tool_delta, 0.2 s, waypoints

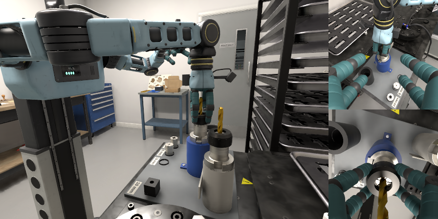R 102 137 459, -1 100 0, -10 0 -100, 29, tips 20 -22 130, 19 23 130, -19 23 130, -19 -22 130. L 67 -42 630, 17 56 -81, -98 0 -20, 49, tips 19 32 131, 19 -33 131, -19 -33 131, -19 32 131. Base. Camera 325, -1 24 97, 100 4 0

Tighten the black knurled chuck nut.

R500500500499500582485t499527488i500459477m500462479r500539478 L500500500500500500499t500501500m500500500r500500500 B500500500
